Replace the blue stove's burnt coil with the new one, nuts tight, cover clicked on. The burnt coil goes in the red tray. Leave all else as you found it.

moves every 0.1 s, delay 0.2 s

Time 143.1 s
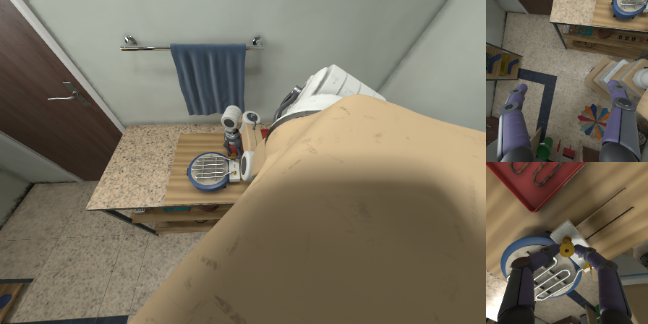C555 R490663370500600500578500438019t500482645i500518646e516605314 L408550199475590535595515529126t500575646i500426647e456484119 E437555

R500498498
hold
hold
hold
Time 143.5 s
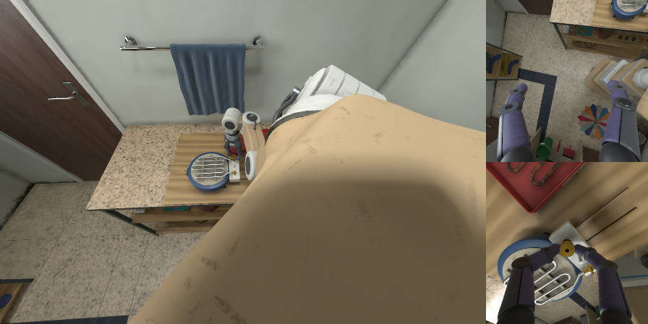C555 R490665370500600500578500438019t500482645i500518646e519605315 L408550199475590535595515529126t500575646i500426647e456484119 E437555

hold
hold
hold
hold
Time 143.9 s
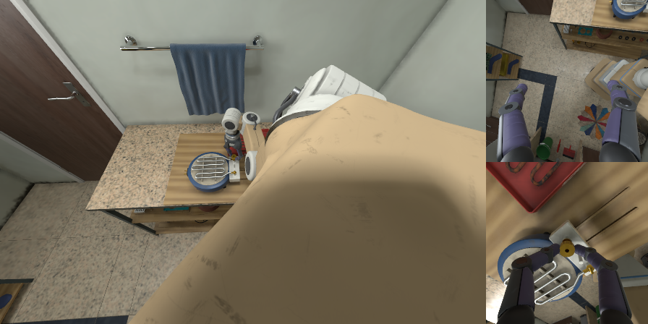C555 R490665370500600500578500438019t500482645i500518646e519605315 L408550199475590535595515529126t500575646i500426647e456484119 E437555

R500498498
R501500498
R501501498
R500501498500503501500
R500500498500523501500
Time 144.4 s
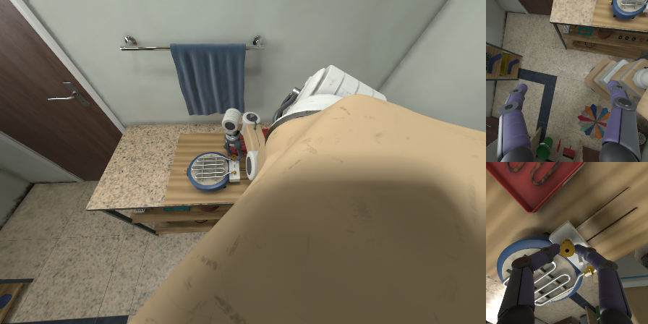C555 R490666370500600501578500438019t500482645i500518646e519605315 L408550199475590535595515529126t500575646i500426647e456484119 E437555

R500499498500544501500
R499499498500553501500
R499499499500555500500
R500500499500556500500
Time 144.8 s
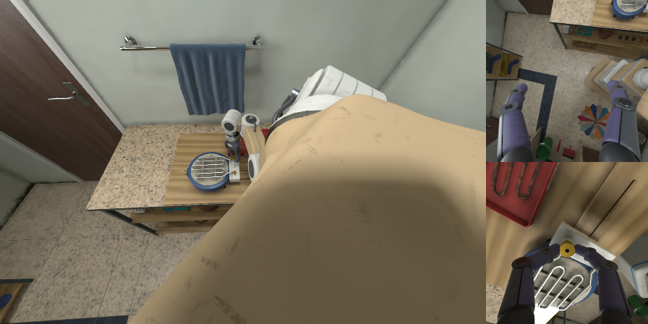C555 R490667370500600500544500410019t500482645i500518646e521606313 L408550199475590535595515529126t500575646i500426647e456484119 E437555

R500500499500556501500
R499500499501555501500
R499500499501555500500
R500500499500555500500
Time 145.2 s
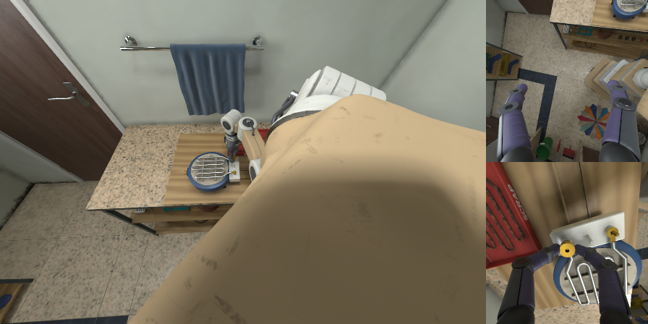C555 R490667370500600500463500407019t500482645i500518646e522607310 L408550200475590535595515529126t500575646i500426647e456484119 E437555

R500500500500555501500
R500500500500556501500
R500500500500555500500
R500500500500556500500
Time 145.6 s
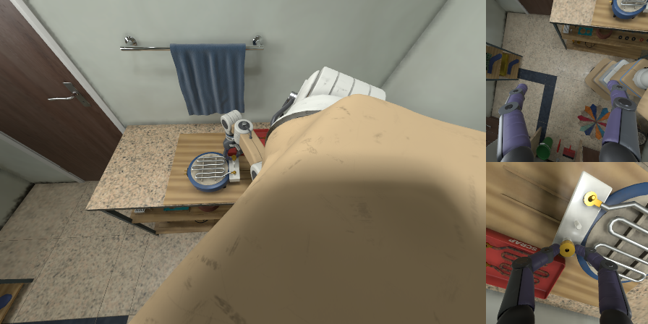C555 R489667370500600500406500465019t500482645i500518646e524608308 L408550200475590535595515529126t500575646i500426647e456484119 E437555

R500500500501555500500
R500500500501556500500
R500500500500556500500
R501500500500556501500
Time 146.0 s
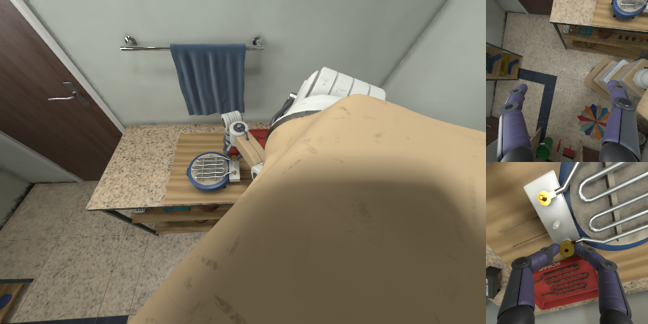C555 R489667370500600500412500547019t500481645i500517646e525608308 L408550200475590535595515529126t500575646i500426647e456484119 E437555

R501500501500556501500
R501500500500555500500
R501500500500554500500
R502500500500555500500
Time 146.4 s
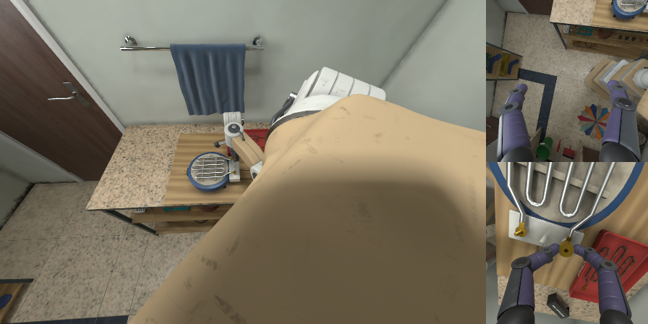C555 R489667370499600500476500597019t500481645i500516646e524608310 L408550200475590535595515529126t500575646i500426647e456484119 E437555

R502500500500555500500e478490518
R502500500500557499500
R502499499500556499500
R503498499500555500500
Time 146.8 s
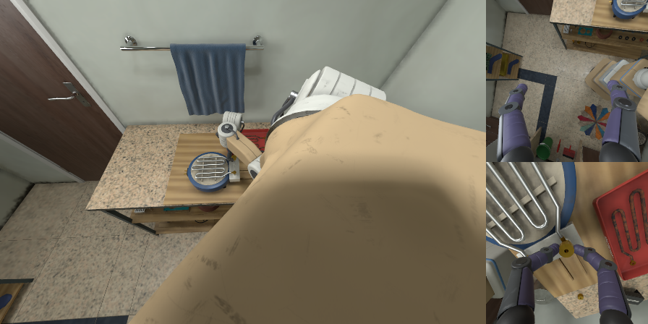C555 R489667370499600500556501583019t500481645i500517646e523607313 L408550200475590535595515529126t500575646i500426647e456484119 E437555

R503499499500555500500e480492509
R502499499500556499500e484494506
R503498499500556500500e485494505
R503499499500556500500e482493505
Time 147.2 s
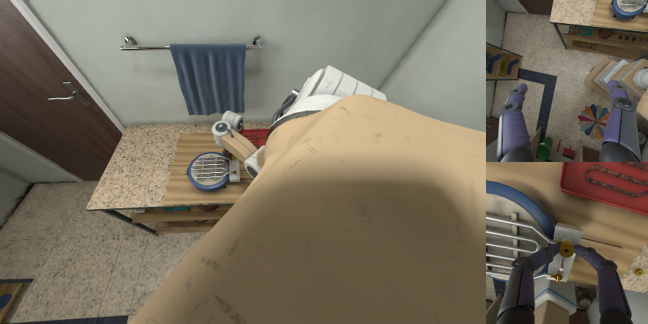C555 R490667370499600501599501514019t500482645i500517646e520605316 L408550199475590535595515529126t500575646i500426647e456484119 E437555

R502499499500555500500e482493506
R502498499500556500500e483494506
R503499499500556500500e484494505
R503499499500556500500e483494505
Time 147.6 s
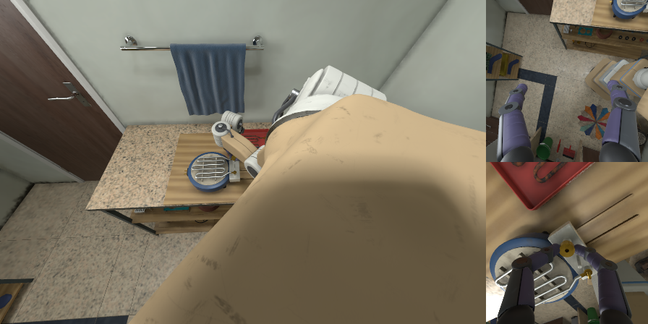C555 R490667370500600501577500436019t500482645i500517646e520605316 L408550199475590535595515529126t500575646i500426647e456484119 E437555

R502498499500552500500
R502498499500533500500e480492506
R503498499500513500500
Rt500511496i500484494
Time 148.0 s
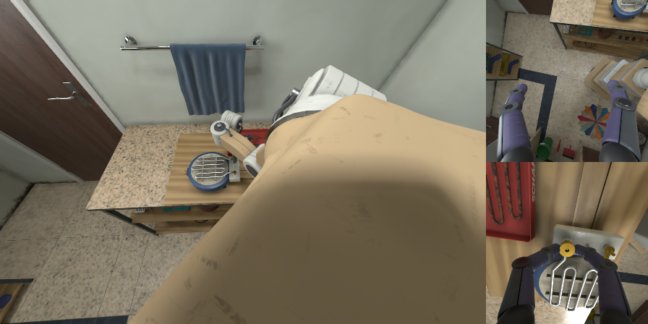C555 R489667370500600500511500401019t500482645i500518647e519605317 L408550199475590535595515529126t500575646i500426647e456484119 E437555

Rt500510496
Rt500508497i500488496
Rt500503499i500496499
Rt500499500i500501500
Rt500497500i500503500
Rt500496500i500503500
hold
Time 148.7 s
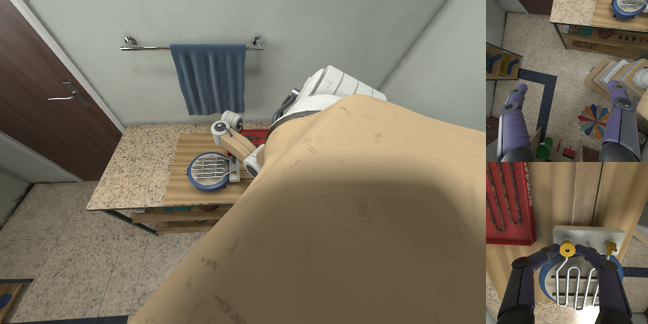C555 R490667370500600500506500400021t500482645i500519647e520605317 L408551199475590535595515529126t500575646i500426647e456484119 E437555

Rt500499500
Ri500502500
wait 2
R503498498500496500500
R502496498500477500500i500503500
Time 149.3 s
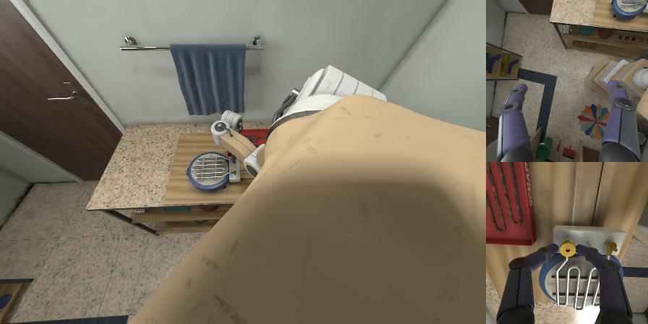C555 R490667370500600500506500400027t500478645i500521647e520605317 L408550199475590535595515529126t500575646i500426647e456484119 E437555

R502494499501457500500
R502495500501448500500
R502498499500445500500t500499500i500501500
R502500499500444500500i500499500
